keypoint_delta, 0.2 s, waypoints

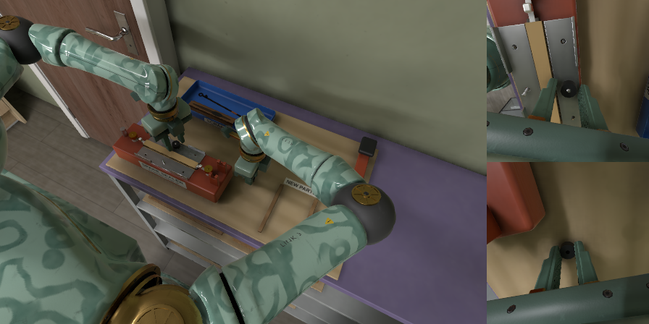R 31 711 397, 0 100 -1, 46 1 89, 20. L -177 645 464, -1 100 0, 72 1 69, 30. Base. Camera 739, 1 85 53, 100 -1 0

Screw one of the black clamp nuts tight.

R500500500509500517491500483 L500500501479499512522499485 B500500500
